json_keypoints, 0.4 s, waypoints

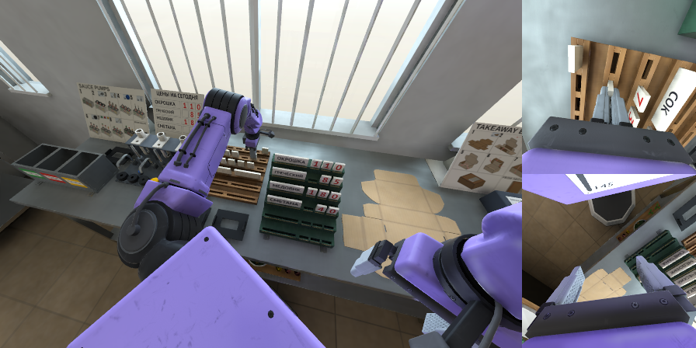R 258 -75 381, 0 0 -100, 0 100 0, 94. L 550 522 53, 0 0 -100, -86 -52 0, 7. Base. Head 43 51. Camera 106 52 693, 46 43 -78, 68 -73 0
{"right": {"points": [258.2, -75.1, 500.9, 258.0, -132.0, 380.9, 258.0, -18.0, 381.0]}, "left": {"points": [550.3, 522.1, 173.3, 538.6, 514.8, 53.4, 561.6, 528.6, 53.3]}, "base": [0.0, 0.0, 0.000], "head": [0.753, 0.892]}

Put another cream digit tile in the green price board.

{"right": {"points": [257.9, -75.4, 501.0, 257.7, -132.2, 381.0, 257.8, -18.2, 381.1]}, "left": {"points": [546.9, 516.4, 256.3, 537.6, 511.6, 136.3, 555.1, 521.2, 136.2]}}
